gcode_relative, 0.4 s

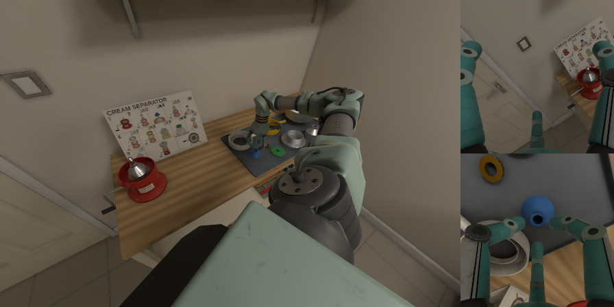R 336 -630 75, 1 1 -100, -10 99 1, 38, tips 0 -27 147, 23 13 146, -23 13 146. L 441 185 518, 80 -60 -9, -60 -80 3, 142, tips 0 82 147, 71 -41 147, -71 -41 147. Base. Head -52 45. Camera 74 -65 618, 43 -56 -71, -79 -62 0

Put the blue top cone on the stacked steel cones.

T1 G91 G1 X-0.1 Y0.6 Z-5.4 A-0.1 B0.2 C0.0 S37.8
